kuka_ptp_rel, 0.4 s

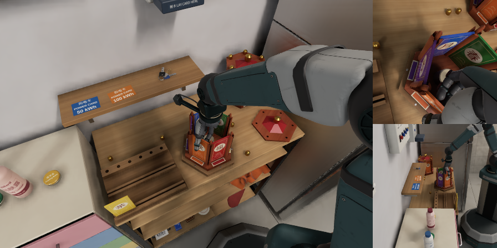R joints 49 17 116 46 60, 360 -293 144, 21 56 -80, -27 -76 -60, 15, tips 15 41 124, 23 70 98, 5 72 104. Torso joints 576. Base. Camera 317 54 730, 13 -58 -80, -98 -20 -1

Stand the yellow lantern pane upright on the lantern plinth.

PTP_REL {A1 -1.27, A2 -4.78, A3 -2.32, A4 7.04, A5 -0.68}
